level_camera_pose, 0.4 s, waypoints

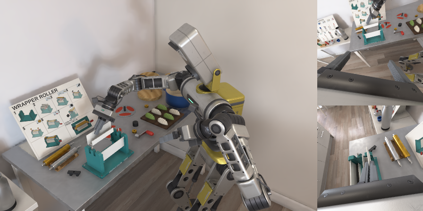R -304 763 1043, -42 70 -57, -80 0 60, 2. L 53 622 800, -68 60 42, 71 40 58, 110. Base. Camera 1794, 0 51 86, 100 1 0
R424691511458570443420500560002 L513655450432560542571540558110 B500500500

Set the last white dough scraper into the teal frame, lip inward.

R424693511458570443419500559000
